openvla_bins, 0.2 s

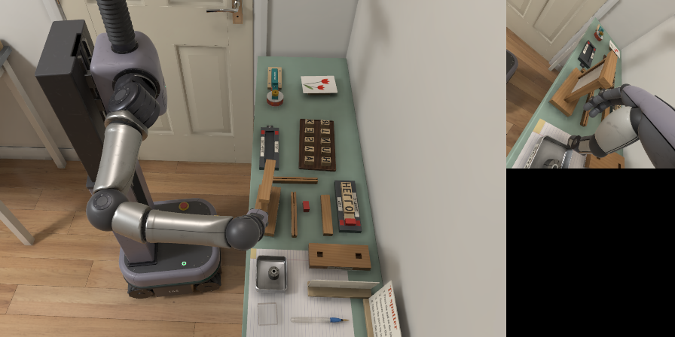R 1 165 1030, 3 61 79, 30 -76 58, 39, tips 12 14 105, 20 65 105, 5 66 106, -8 34 55. Base. Camera 1075, 0 -62 -79

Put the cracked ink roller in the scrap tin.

123 122 128 128 128 128 124 128 128 128 128 128 128 128 128 128 128 128 128 128 128 128
